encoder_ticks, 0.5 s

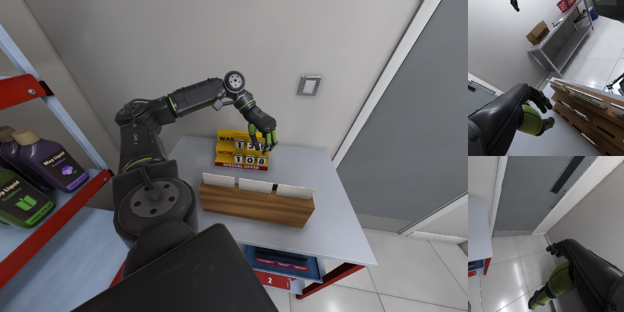R joints 145 51 -94 100 -77 98 -130, 405 -228 500, 0 0 -100, 100 0 0, 96, tips 15 -12 123, 21 106 124, 4 106 125, -13 107 122, -28 104 102. L joints 83 90 -72 101 132 -78 -61, 375 370 248, 6 -15 -99, -31 94 -16, 14, tips 15 -32 125, 24 -61 126, 6 -62 126, -10 -40 66, -22 -39 59. Torso joints 452. Base. Head 57 41. Camera 67 72 579, 41 63 -66, 84 -55 0
3698,2624,979,3181,1172,3163,564,96,15,-12,123,21,106,124,4,106,125,-13,107,122,-28,104,102,2998,3072,1234,3199,3547,1165,1359,14,15,-32,125,24,-61,126,6,-62,126,-10,-40,66,-22,-39,59,452,0,0,2048,2694,2517

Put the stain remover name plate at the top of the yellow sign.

3698,2624,980,3181,1172,3164,564,96,15,-12,123,21,106,124,4,106,125,-13,107,122,-28,104,102,3077,2923,1151,3207,3633,880,1067,15,15,-32,125,24,-61,126,6,-62,126,-10,-40,65,-21,-40,60,453,0,0,2048,2693,2517
